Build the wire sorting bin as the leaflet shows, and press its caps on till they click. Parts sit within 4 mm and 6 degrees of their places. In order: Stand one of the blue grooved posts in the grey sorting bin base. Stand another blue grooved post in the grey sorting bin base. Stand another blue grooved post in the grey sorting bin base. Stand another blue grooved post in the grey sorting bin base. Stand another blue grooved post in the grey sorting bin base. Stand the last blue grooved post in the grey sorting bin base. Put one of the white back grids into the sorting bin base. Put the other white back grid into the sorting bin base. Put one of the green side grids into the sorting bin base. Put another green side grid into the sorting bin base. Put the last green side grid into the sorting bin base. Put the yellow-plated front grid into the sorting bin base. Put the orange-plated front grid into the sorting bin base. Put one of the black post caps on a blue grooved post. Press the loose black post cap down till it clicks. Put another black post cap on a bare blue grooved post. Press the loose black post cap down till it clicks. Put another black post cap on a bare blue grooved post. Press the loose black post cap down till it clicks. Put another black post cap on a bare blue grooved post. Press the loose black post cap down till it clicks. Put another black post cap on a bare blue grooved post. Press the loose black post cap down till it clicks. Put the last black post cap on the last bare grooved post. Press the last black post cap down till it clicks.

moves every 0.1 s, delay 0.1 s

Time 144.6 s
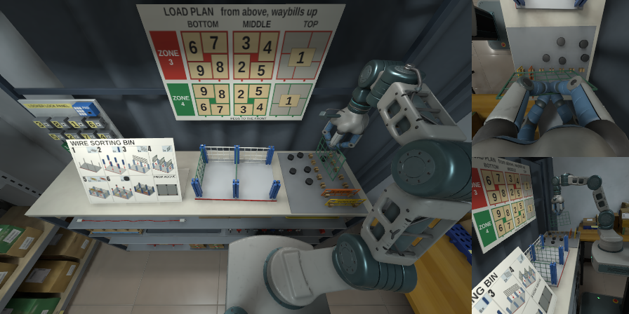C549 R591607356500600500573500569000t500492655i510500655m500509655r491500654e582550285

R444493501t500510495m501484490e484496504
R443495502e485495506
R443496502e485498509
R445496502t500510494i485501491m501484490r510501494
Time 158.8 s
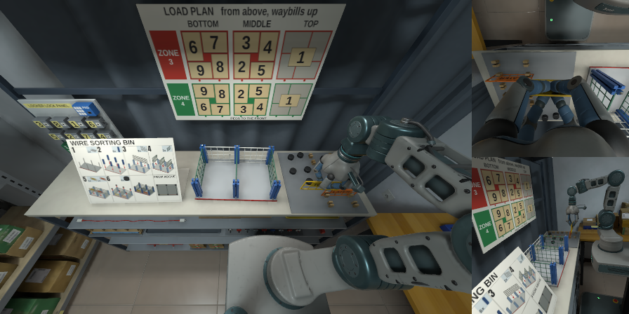C549 R579626325501600501431500572004t500489657i511500656m500512656r488500656e580547254

R444488505499501501500
R444489505
R444490505e496496525
R443490505
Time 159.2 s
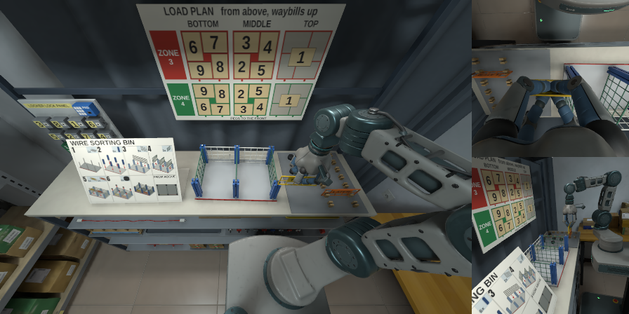C549 R556621327501600500432500573004t500489657i511500656m500512656r488500656e582547261

R443491504
R443493506500500501500
R443494505
R444493504
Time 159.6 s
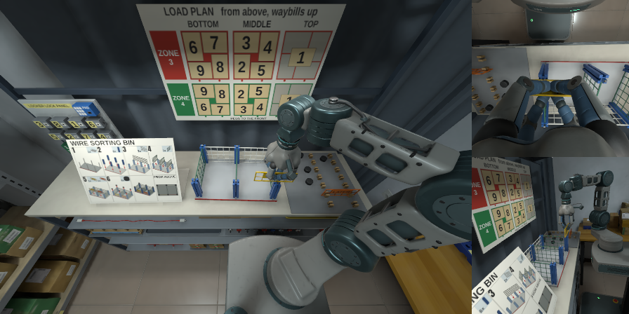C549 R532618329501600500432501573004t500489657i511500656m500512656r488500656e577546274

R444494505
R444495505
R444496505500501501500
R444495505
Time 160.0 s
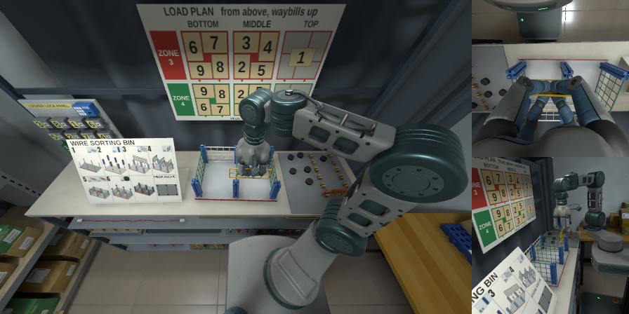C549 R505615332501600500432501573004t500489657i511500656m500512656r488500656e561547291

R445497505
R448503504e459511521
R454510504
R471517502
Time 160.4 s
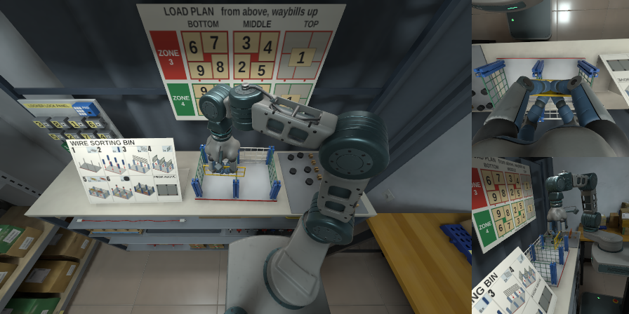C549 R483615334501600499432501574004t500489657i511500656m500512656r488500656e544551301

R487520502
R497513500
R500504500
hold
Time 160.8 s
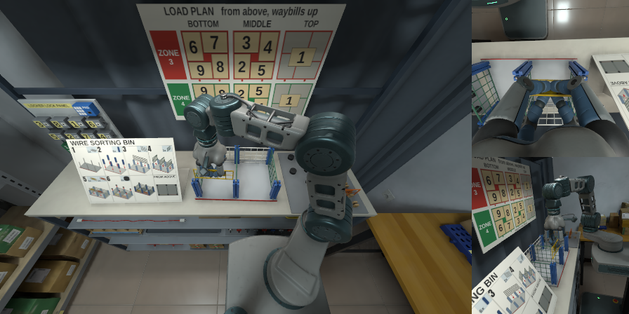C549 R477621335500600500432500574004t500489657i511500656m500512656r488500656e541552302

hold
hold
hold
hold
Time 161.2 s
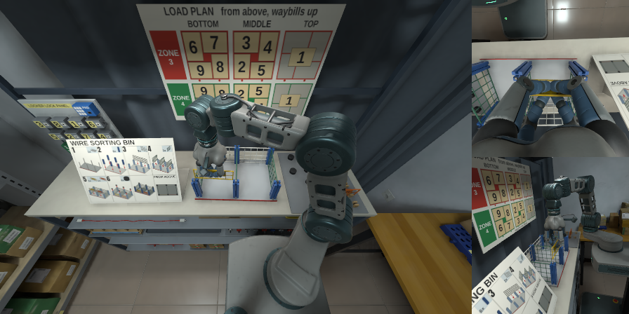C549 R477621335500600500432500574004t500489657i511500656m500512656r488500656e541552302

R501504499
R502508498500501500500
R501508498
R501507499
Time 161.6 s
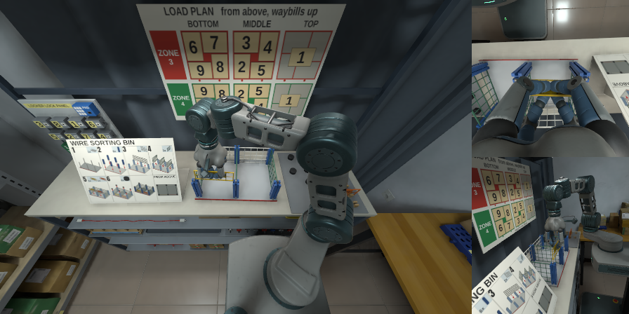C549 R477623335500600500433500574004t500489657i511500656m500512656r488500656e541552302

R502506500
R504505500i475499483m499475483r527499482
R503504500i475499483m499475483r527499482
R501504500i475499483m499475483r527499482
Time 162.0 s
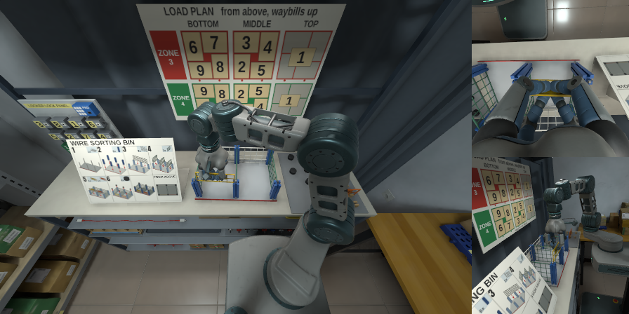C549 R478626334500600500433500574004t500489657i511500656m500512656r488500656e542552301

R501504500i475499483m499475483r527499482
R501504500i475499483m499475483r527499482
Ri475499483m499475483r527499482
Ri475499483m499475483r527499482
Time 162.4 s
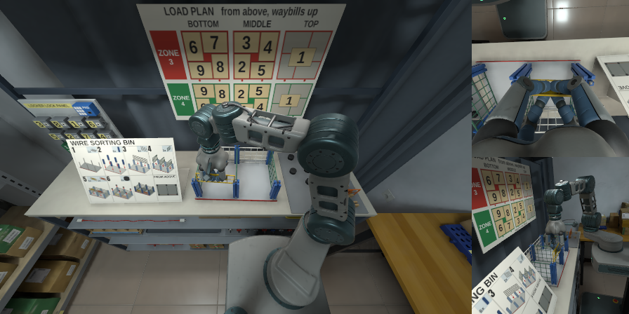C549 R478627334500600500433500574004t500489657i511500656m500512656r488500656e542552301

Ri475499483m499475483r527499481
Ri475499483m498475483r527499481
Ri475499483m498475483r527499481
Ri475499483m498475483r527499481
Ri475499483m498475483r527499482
Ri475499483m498475483r527499481
R500502500i475499483m498475483r527499481
R499510500i475499483m498475483r527499481
R498521500i475499483m498475483r527499481
R498532500i475499483m498475483r527499481
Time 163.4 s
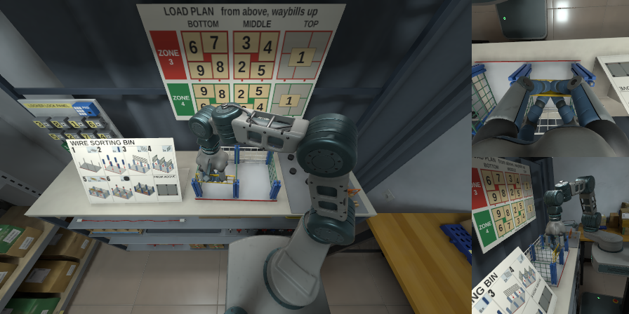C549 R478629335500600500433500574004t500489657i511500656m500512656r488500656e541553302

R498539499i475499483m498475483r527499481
R499543499i475499483m498475483r527499481
R500542500i475499483m498475483r527499481
R500533500i475499483m498475483r527499481
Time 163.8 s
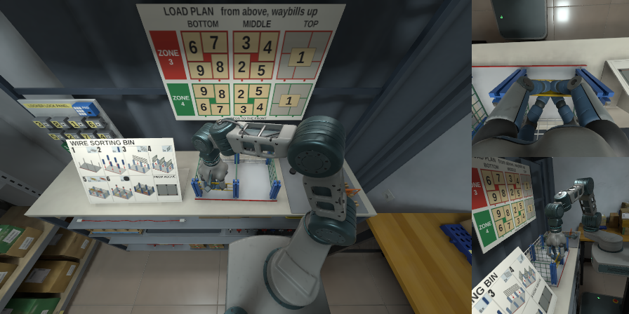C549 R477647334500600500433500574004t500489657i511500656m500512656r488500656e536556304

R500521500i475499483m498475483r527499481
R500509500i475499483m498475483r527499481
R500503500i475499483m498475483r527499481
Ri475499483m498475483r526499482
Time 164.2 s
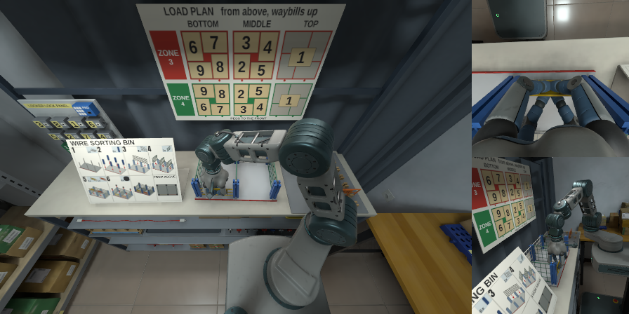C549 R477655334500600500433500574004t500489656i511500656m500512656r488500656e534558305

Rt499517489i475499483m498475483r526499482
Ri475499483m498475483r526499482
Ri475499483m498475483r527499482
Rt499517490i475499483m498475483r526499482
Rt499517490i475499483m498475483r526499482
Rt500513493i481499488m498481488r521499487
Rt500504498i493500497m499493497r507500497
Rt500499500i501500500m500501500r499500500
Rt500497500i503500500m500503500r497500500
Rt500495499i505500499m500505499r495500499
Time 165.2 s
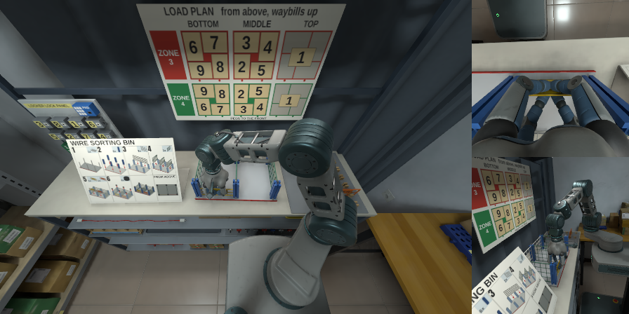C549 R477655334500600500433500574007t500487657i513500657m500514657r486500657e534558305

Rt500493500i507500500m500507500r493500500
Rt500492501i507500501m500507501r493500501
Rt500496501i504500501m500503501r497500501
R500498500
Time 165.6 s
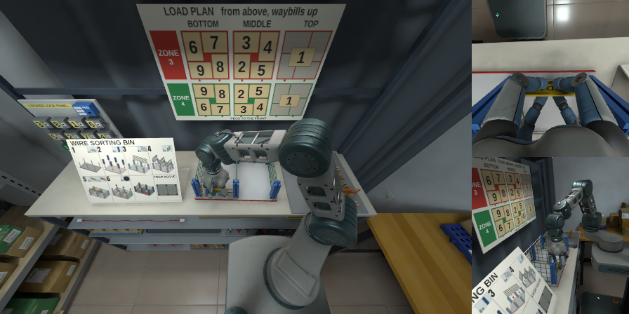C549 R477655334500600500433500574022t500479657i520500657m500521657r479500657e534558305

R500488500
R500475500
R501462500
R504453500
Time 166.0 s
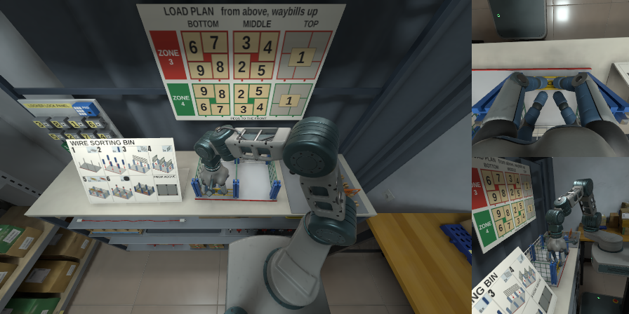C549 R477648334500600500433500574023t500479657i520500657m500521657r479500657e536556304

R516453500
R529460500
R543473500
R552487500500500499500
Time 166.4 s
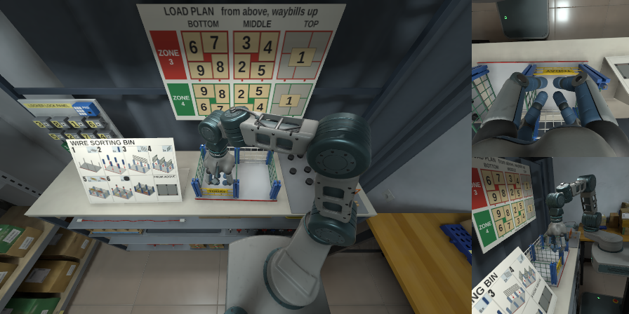C549 R488629334499600500433500574022t500479657i520500657m500521657r479500657e550550298

R555495500500499499500
R555497500
R555497500
R556498500
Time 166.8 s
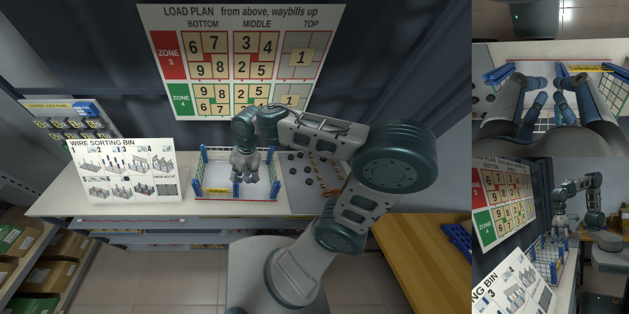C549 R512627334499600500432499574022t500479657i520500657m500521657r479500657e565547287

R556498500
R555499500
R555500500500499499500
R555501500
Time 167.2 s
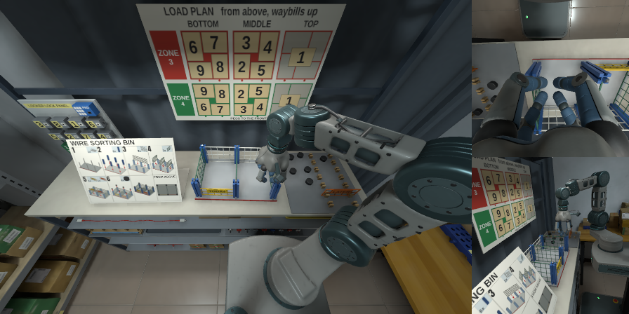C549 R532627334499600500432499573022t500479657i520500657m500521657r479500657e574546278

R555501500
R555502500
R555503500
R555504501
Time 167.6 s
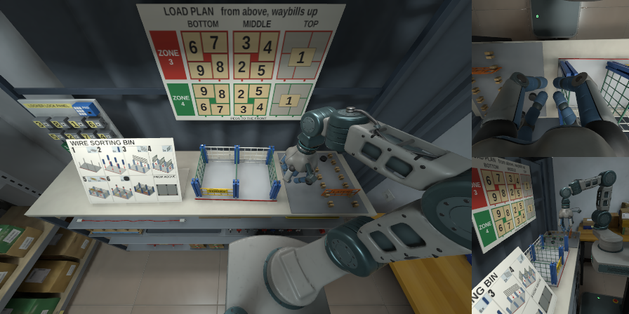C549 R556628333499600500432500573022t500479657i520500657m500521657r479500657e579546268

R555505501500499499500
R555506501
R554506500
R554507500
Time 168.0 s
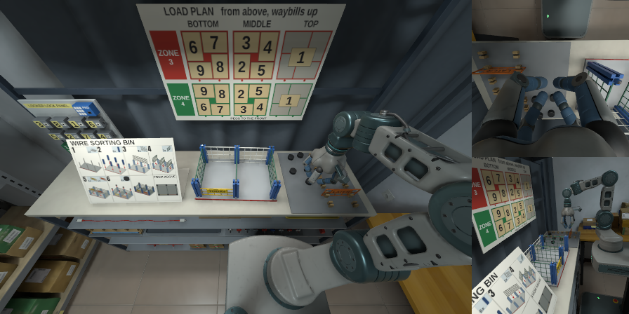C549 R579630333499600500431500572022t500479657i520500657m500521657r479500657e579546263

R555507501e509502507
R555507502
R553507500
R549507502
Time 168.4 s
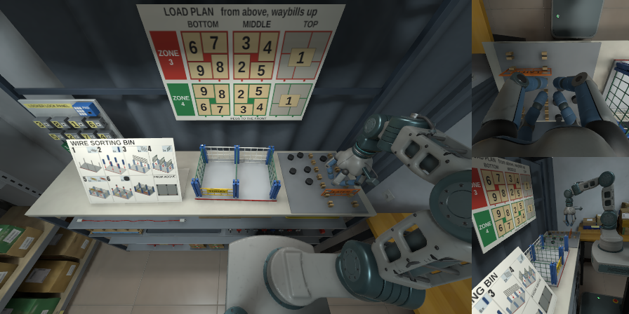C549 R602633333499600500431500572022t500479657i520500657m500521657r479500657e582547266

R539505502500499499500
R528503500
R514502500
R505501501
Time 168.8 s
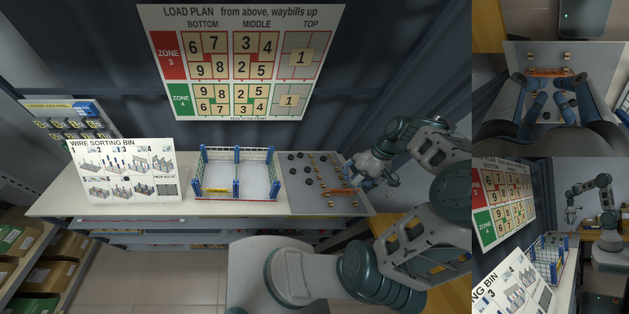C549 R618635332500600500430500572022t500479657i520500657m500521657r479500657e587549270

hold
hold
hold
hold
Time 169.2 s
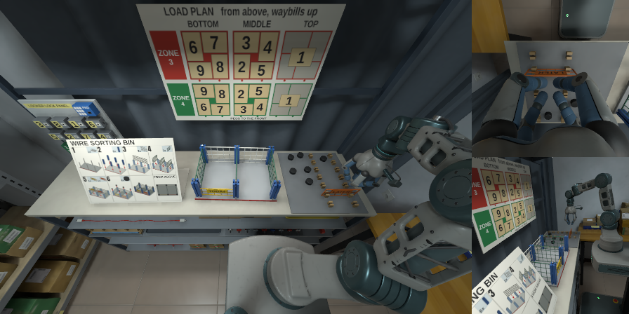C549 R618635333500600500430500572022t500479657i520500657m500521657r479500657e588549271

hold
R499500501
hold
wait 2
R499509500500501500500
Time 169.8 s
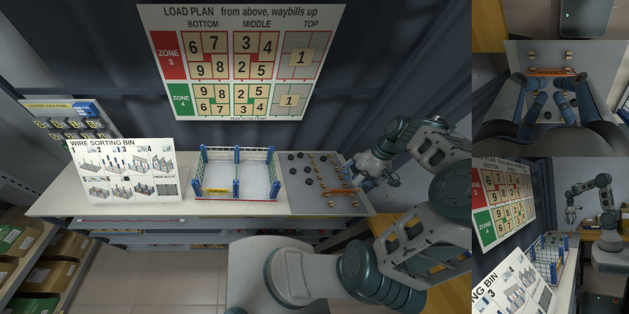C549 R618635333500600500430500572022t500479657i520500657m500521657r479500657e587549271

R499519501
R499530501500501500500
R499535501500501499500
R499533500500500497500
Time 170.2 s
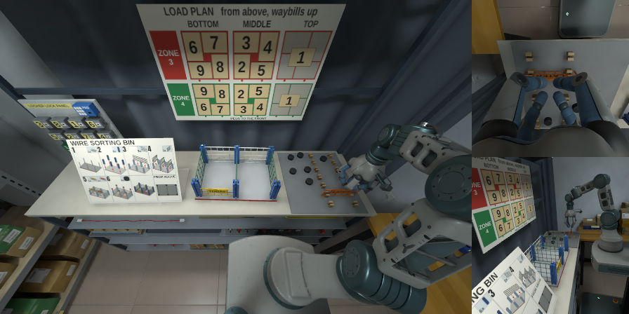C549 R618645333500600500431501573022t500479657i520500657m500521657r479500657e589550273

R500527500501500496500
R500521500501500497500
R500516500t500504500i496500500m500496500r504500500
R500509500500499499500
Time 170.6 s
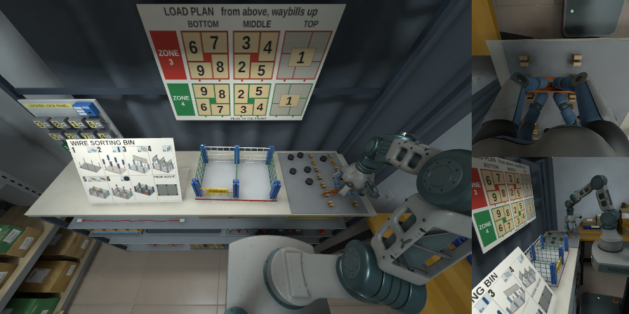C549 R618656333504600500431503573021t500480657i520500657m500520657r480500657e590551278

Rt500504500i496500500m500496500r504500500
R499500500500499500500t500504500i496500500m500496500r504500500
Rt500504500i496500500m500496500r504500500
Rt500504500i496500500m500496500r504500500
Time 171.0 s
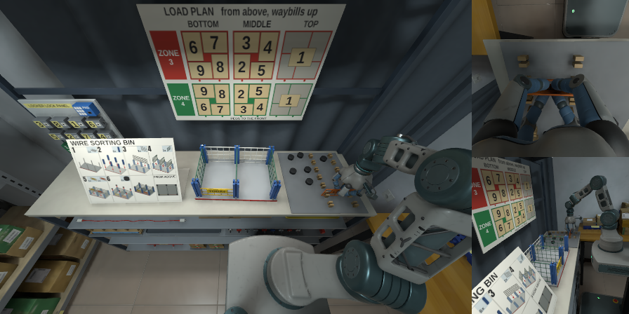C549 R617657333505600500430503572012t500485657i516500657m500516657r484500657e590551279

Rt500499500i495500500m500495500r499500500
R500497500t500506497i490500495m500490495r510500495
R501487500500500502500t500513492i480500487m500480487r521500487
R500474500500500504500t500519488i473500480m500473480r529500481
R495461499500500504500t500517489r526500482
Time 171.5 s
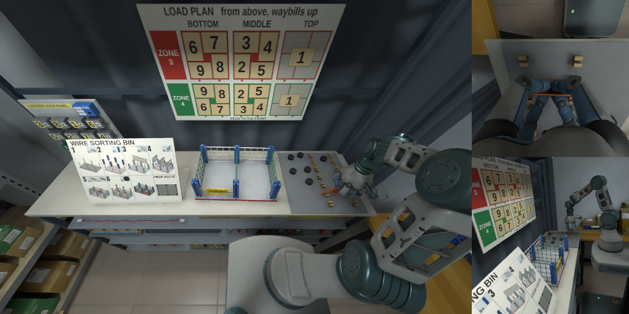C549 R618653333503600500430502572005t500488656i512500657m500512657r488500656e589551276

R487453497t500516490i475500482m500475482r525500483
R472456493t500516491i475500483m500475483
R459465490
R451475488
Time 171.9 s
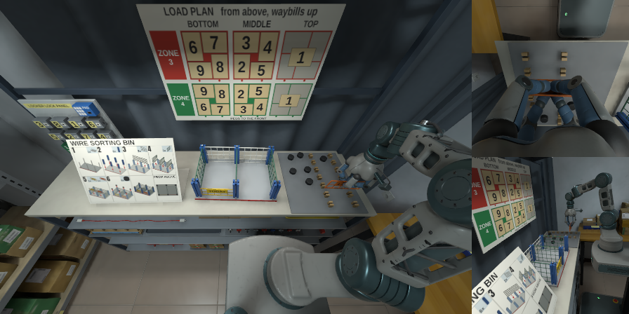C549 R612637332500600500430500572004t500489655i511500656m500512656r488500656e585548269

R447480488499501501500
R445483488
R445484489
R444486491
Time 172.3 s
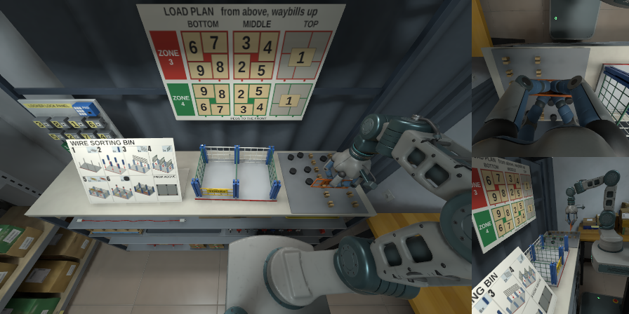C549 R590628327501600500431500572004t500488656i511500656m500512656r488500656e579546258

R443487494
R442489498500501501500
R442490501e504498515
R442492504e499496524
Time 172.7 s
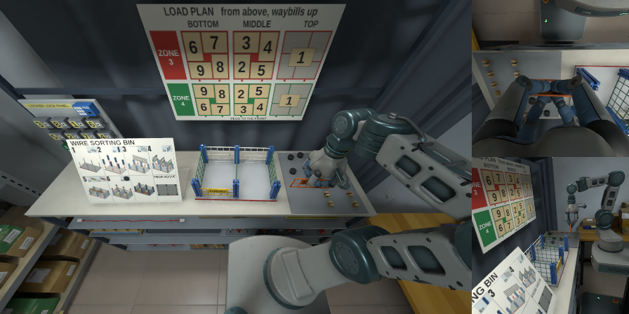C549 R567622325501600501431500573004t500488656i511500656m500512656r488500656e582548255

R442494506
R441495511
R442496513
R444497511
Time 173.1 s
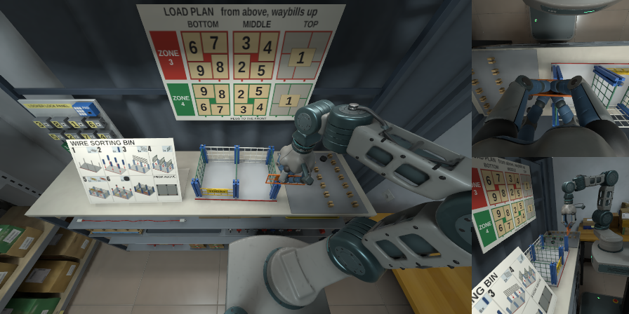C549 R543619328501600500432500573004t500488656i511500656m500512656r488500656e580546266

R448498511500501501500
R461504508
R477510505
R490509502
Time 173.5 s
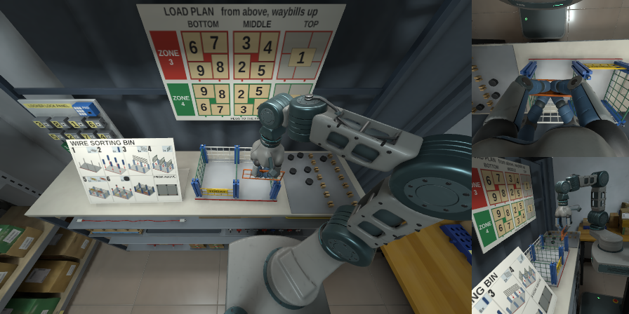C549 R521620333500600500432500574004t500488656i511500656m500512656r488500656e571547282

hold
R500500500500500500500
hold
hold
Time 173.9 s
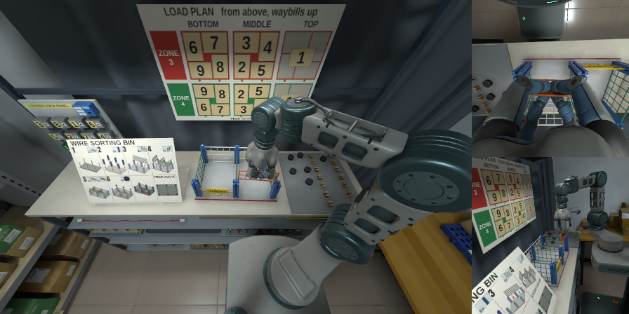C549 R519621333500600500433500574004t500488656i511500656m500512656r488500656e570547283

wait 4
R501500499
hold
hold
hold
R500504500500499500500
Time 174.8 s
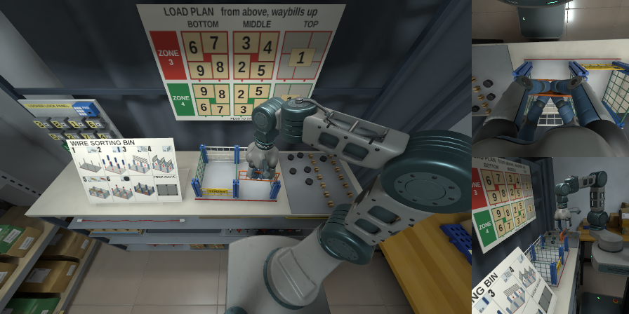C549 R519621333500600500432500574004t500488656i511500656m500512656r488500656e570547282

R501507499t500515491i474499482r524499484
R501508499
R501508499
R502506500
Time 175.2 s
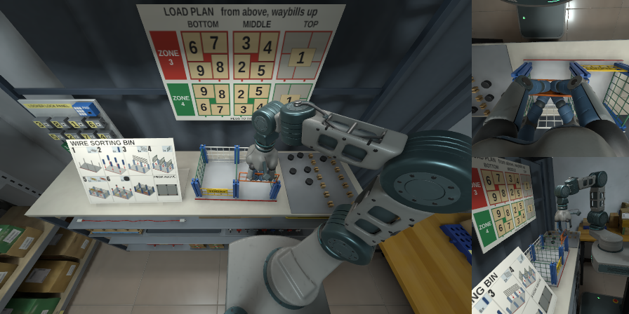C549 R520624333500600500432500573004t500488656i511500656m500512656r488500656e570547282

R503504500
R503504500
R503506500
R503507500
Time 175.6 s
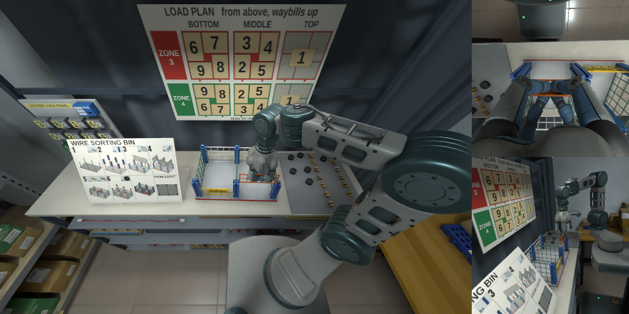C549 R520626333500600501432500573004t500489655i511500656m500512656r489500655e570547282

R503507499
hold
hold
Rt500514492i474499482m500474482r523499485
hold
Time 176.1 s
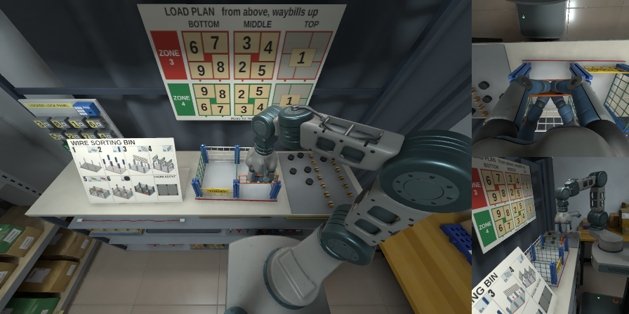C549 R520627333500600501432500573004t500489655i511500656m500512656r489500655e570547283

hold
R505499500
R505494500
R504492500
R503492500
R502494500
